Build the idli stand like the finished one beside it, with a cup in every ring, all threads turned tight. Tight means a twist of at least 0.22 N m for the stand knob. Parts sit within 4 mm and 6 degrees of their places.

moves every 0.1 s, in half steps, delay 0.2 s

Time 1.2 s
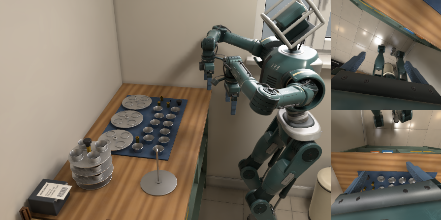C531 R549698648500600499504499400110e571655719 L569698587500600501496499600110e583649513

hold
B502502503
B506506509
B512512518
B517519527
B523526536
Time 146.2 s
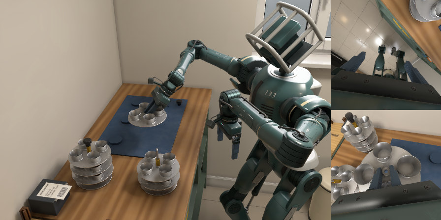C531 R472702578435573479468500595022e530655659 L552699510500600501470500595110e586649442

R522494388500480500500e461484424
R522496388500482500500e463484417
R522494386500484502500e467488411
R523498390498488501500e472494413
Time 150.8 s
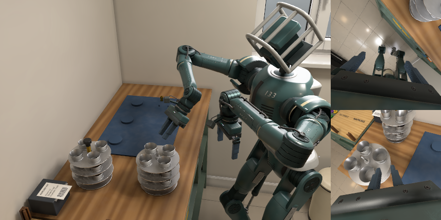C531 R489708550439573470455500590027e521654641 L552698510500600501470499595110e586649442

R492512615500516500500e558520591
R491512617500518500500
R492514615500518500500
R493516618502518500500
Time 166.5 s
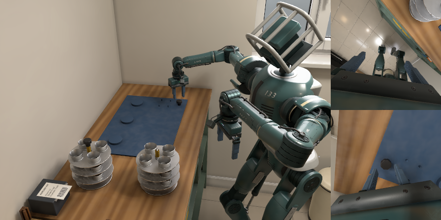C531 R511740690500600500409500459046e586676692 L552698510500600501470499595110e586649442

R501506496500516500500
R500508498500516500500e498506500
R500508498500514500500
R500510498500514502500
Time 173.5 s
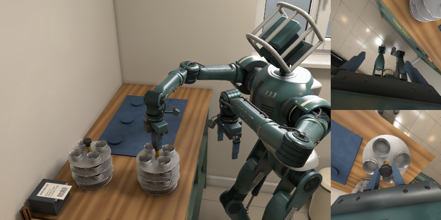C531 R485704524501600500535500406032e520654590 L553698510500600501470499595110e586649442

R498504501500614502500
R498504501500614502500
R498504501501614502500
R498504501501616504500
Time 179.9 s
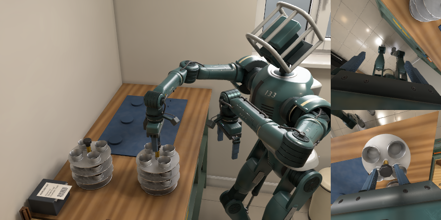C531 R485705524500600500481500402046e520654591 L552698510500600501470499595110e586649442

R500500500500500500460
hold
R500500500500508500500
R500500500500544500500e503490497
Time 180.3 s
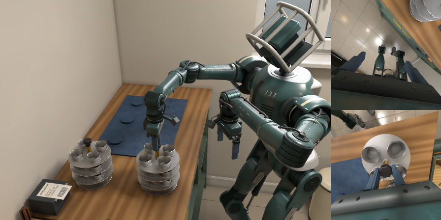C531 R485705524500600500481500402032e520654591 L552698510500600501470499595110e586649442

R500500500500584502500
R500500500500606502500
R500500500500612502500
R500500500500612502500
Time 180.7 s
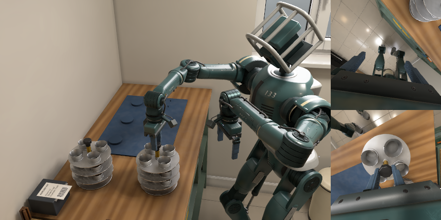C531 R485705524500600500453500412032e520653591 L552699510500600501470500595110e586649442

R500500500500612502500
R500500500499612504500
R500500500501612504500
R498500500501612504500
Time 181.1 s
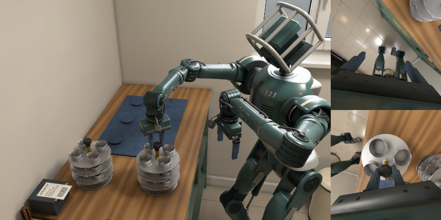C531 R485705524501600500404501473032e520652590 L552698510500600501470499595110e586649442

R498500500501612504500
R498500500501610504500e505484497
R498500500501612504500
R498500501503612505500
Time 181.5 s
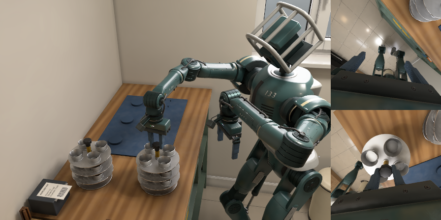C531 R485705524502600500413502550032e521651590 L552698510500600501470500595110e586649442

R498500501503610505500
R498500501503614503500
R498500501503614503500
R498500501503612503500
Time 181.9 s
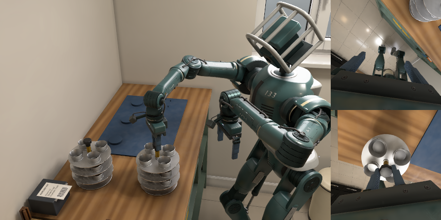C531 R485705524501600499485501599032e522648590 L553698510500600501470499595110e586649442

R498500501504612501500
R498500501502612500500
R498500501502614500500e509486490
R498500501502612500500
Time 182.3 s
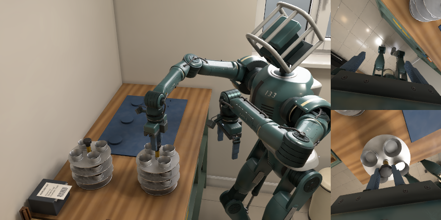C531 R485705524500600499552501585032e522646590 L553698510500600501470499595110e586649442

R497500503502612500500
R497500503501614502500
R499500504501604502500
R499500504502566500500
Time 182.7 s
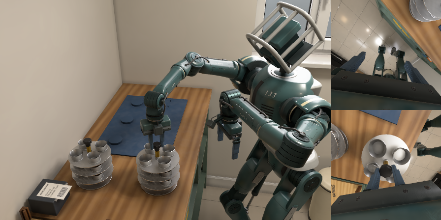C531 R485705524500600499599500511032e524643588 L553698510500600501470499595110e586649442

R500500502502526500500
hold
hold
R499500504501500502514
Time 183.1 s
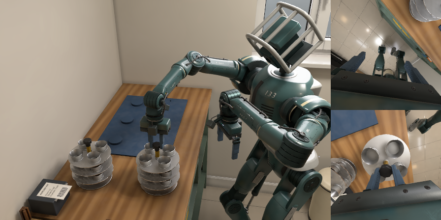C531 R485705524501600500596499472032e524643588 L552698510500600501470499595110e586649442

hold
hold
hold
R500500498500492498500
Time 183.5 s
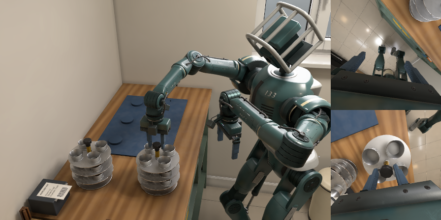C531 R485705525500600500596500471046e524642588 L552698510500600501470500595110e586649442

R500500498500456498500
R500500500500418498500
R500500500500398500500
R500500500500394498500
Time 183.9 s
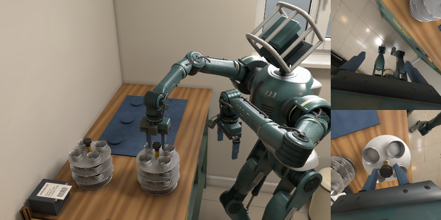C531 R485705524500600500599500483046e524643588 L552698510500600501470499595110e586649442

R500500500500392498500
R500500500500392498500
R500500500500392498500
R500500500500392498500
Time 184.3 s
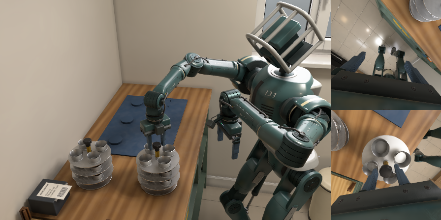C531 R485705524500600500584500554046e523645589 L552698510500600501470499595110e586649442

R500500500499392498500
R500502500500394498500
R500500500500394500500e498502501
R500500498500392500500
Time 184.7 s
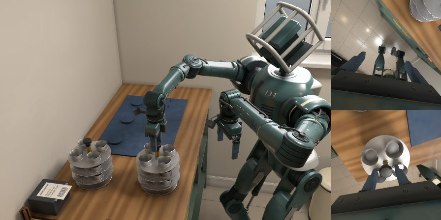C531 R485705524500600500522500598046e522647590 L552698510500600501470499595110e586649442

R500500500500392498500
R500500500500394498500
R500500500500394498500
R500500500500394498500
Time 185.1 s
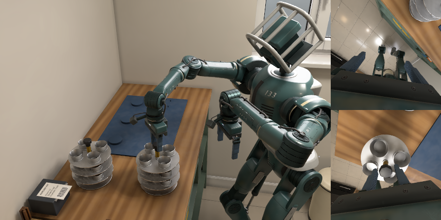C531 R485705524500600500439500580046e521649590 L552698510500600501470499595110e586649442

R500500500500392498500
R498500500500392498500
R500502500500392498500
R500500500500392498500
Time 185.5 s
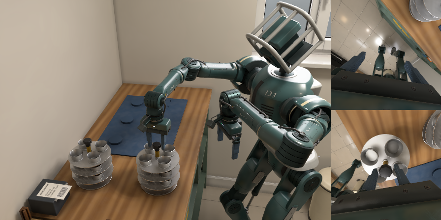C531 R485705524500600500401500516046e521651590 L552698510500600501470499595110e586649442

R500500500500394498500
R500500500500392498500
R500500500500394498500
R500500500500400498500
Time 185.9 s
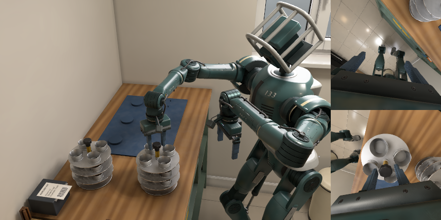C531 R485705524500600500413500450046e520653590 L552698510500600501470499595110e586649442

R500500500500426498500
R500500500500458500500
R500500500500482500500
hold
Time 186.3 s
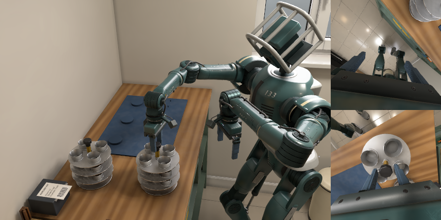C531 R485705524500600500464500407046e520654591 L552698510500600501470499595110e586649442

hold
R500500500500500500460
R500500500500500500460
R500500500500500500460
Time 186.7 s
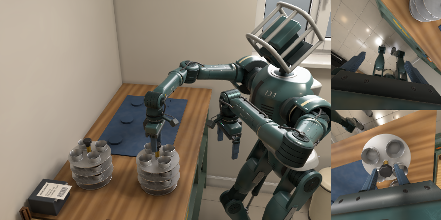C531 R485705524500600500472500404045e520654591 L552698510500600501470499595110e586649442

R500500500500500500464
hold
hold
R500500500500508500500
R500500500500544500500e504492501
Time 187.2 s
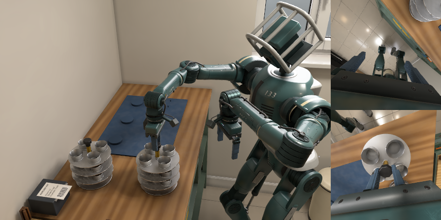C531 R485705524500600500472500404032e520654591 L552698510500600501470499595110e586649442

R500500500500584502500
R500500500500606502500
R500500500500610502500
R500500500500610502500
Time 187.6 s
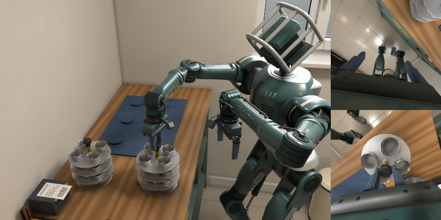C531 R485705524501600501430501429032e520653590 L552698510500600501470499595110e586649442

R500500500499610504500
R500500500499608504500
R500500500501608504500
R498500500501608504500e505484497
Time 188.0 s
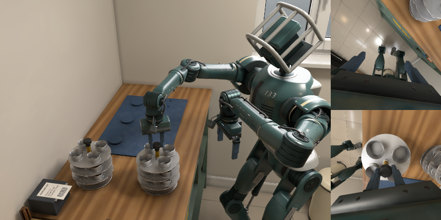C531 R485705524501600500401501490032e520652590 L552698510500600501470499595110e586649442

R498500500501608504500
R498500500501610504500
R498500500503610505500
R498500501503610505500
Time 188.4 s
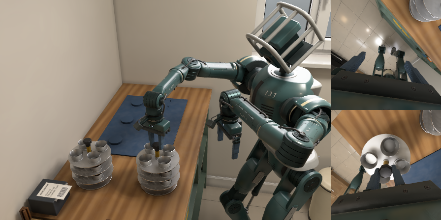C531 R485705524502600499422502563032e521650590 L553698510500600501470500595110e586649442

R498500501503608505500
R498500501503608503500
R498500501503610503500
R498500501503610503500
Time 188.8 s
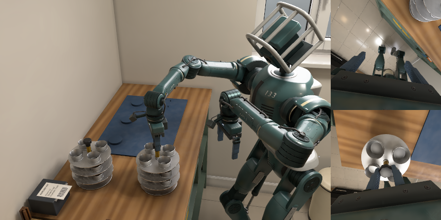C531 R485705524501600499499501600032e522648590 L553698510500600501470499595110e586649442

R498500501504610501500
R498500501502610500500
R498500501502608500500e509486490
R497500503502610500500
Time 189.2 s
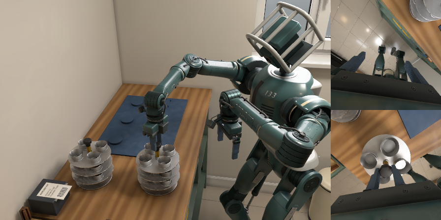C531 R485705524500600499570501572032e522646590 L553698510500600501470499595110e586649442

R497500503502612500500
R497500503501610502500
R499500504501602502500
R499500504502566500500
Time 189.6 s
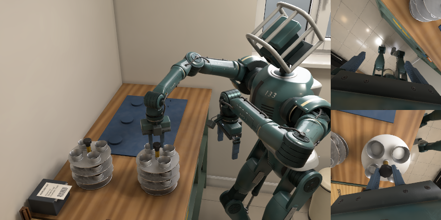C531 R485705524500600499599500510032e524644588 L553698510500600501470499595110e586649442

R499500504502526500500
hold
hold
R499500504502500500514
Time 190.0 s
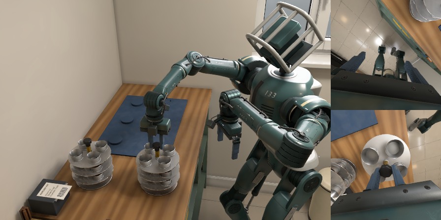C531 R485705524501600499596499471032e524643588 L552698510500600501470499595110e586649442

hold
hold
hold
R500500498500490500500
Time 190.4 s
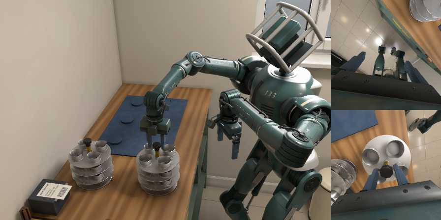C531 R485705525501600500596499471046e524643588 L552698510500600501470500595110e586649442

R500500498500452500500
R500500500500412500500
R500500500500390498500
R500500500500384498500
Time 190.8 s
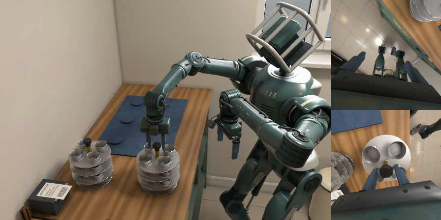C531 R485705524500600500600500502046e524644588 L552698510500600501470499595110e586649442

R500500500500382498500
R500500500500384498500
R500500500500386498500
R500500500500386498500
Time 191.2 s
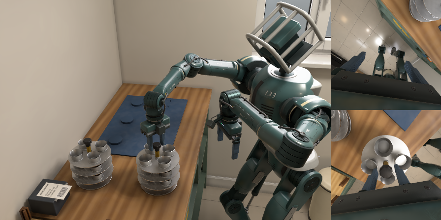C531 R485705524500600500573499569046e523646589 L552698510500600501470499595110e586649442

R500500500500386498500
R500500500499382498500
R500500500499384498500e498502501
R500502500500384500500
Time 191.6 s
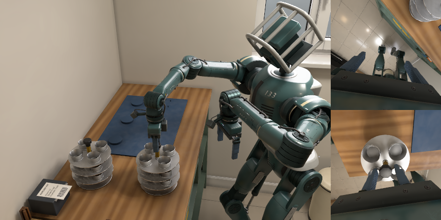C531 R485705524501600500488500599046e521649590 L552698510500600501470499595110e586649442

R500500498500384500500
R500500498500384498500
R500500500500386498500
R500500500500384498500
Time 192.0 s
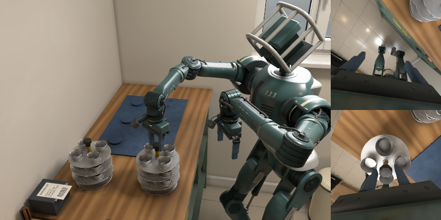C531 R485705524500600500419500558046e521650590 L552698510500600501470499595110e586649442

R500500500500384498500
R500500500500384498500
R500500500500384498500
R500500500500384498500
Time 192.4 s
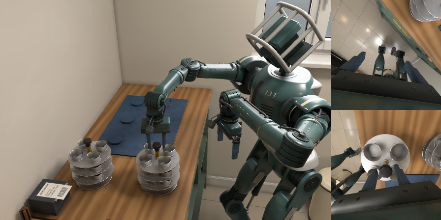C531 R485705524500600500401500489046e521651590 L552698510500600501470499595110e586649442

R500500500500386498500
R500500500500384498500
R500500500500384498500
R500500500500384498500
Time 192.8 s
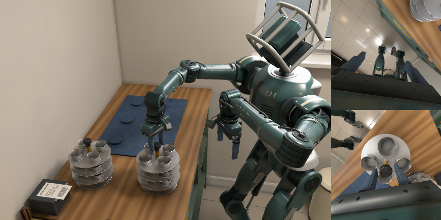C531 R485705524500600500441500419046e520653591 L552698510500600501470499595110e586649442

R500500500500386498500
R500500500500390498500
R500502500500422498500
R500500500500456500500
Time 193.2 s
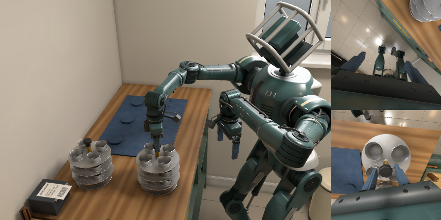C531 R485705524500600500520500402046e520655591 L552698510500600501470499595110e586649442

R500500500500482500500
R500500500500494500500
hold
R500500500500500500460
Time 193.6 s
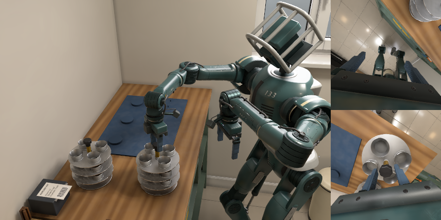C531 R485705524500600500548500412046e519655591 L552698510500600501470499595110e586649442

R500500500500500500460
R500500500500500500460
R500500500500500500466
R500500500500508500500
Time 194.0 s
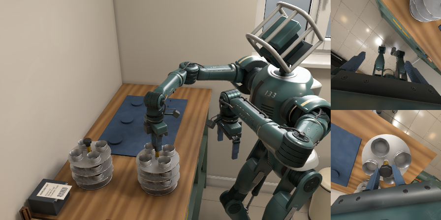C531 R485705524500600500548500412033e519655591 L552698510500600501470499595110e586649442

R500500500500544500500
R500500500500584502500e502490500
R500500500500604502500
R500500500500610502500
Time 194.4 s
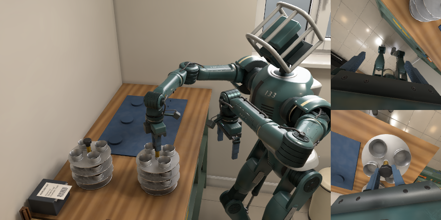C531 R485705524500600500529500404032e519655591 L552698510500600501470499595110e586649442

R500500500500608502500
R500500500500608502500
R500500500500610502500
R500500500500610502500
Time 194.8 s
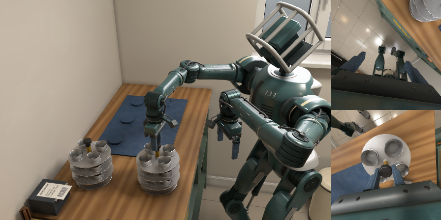C531 R485705524500600500446500416032e520654591 L552698510500600501470499595110e586649442

R500500500500610502500e502488499
R500500500499610504500
R500500500499610504500
R500500500499610504500
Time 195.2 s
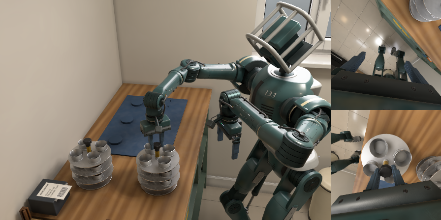C531 R485705524501600500402501480032e520652590 L552698510500600501470499595110e586649442

R498500500501608504500
R498500500501608504500
R498500501501610504500
R498500501501610504500
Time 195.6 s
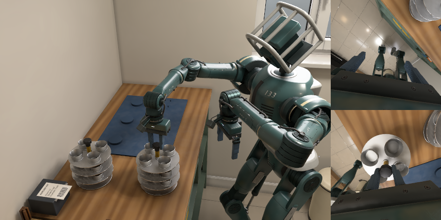C531 R485705524502600500416501555032e521651590 L552698510500600501470500595110e586649442

R498500501503610505500
R498500501503608503500e508484494
R498500501503608503500
R498500501503610503500
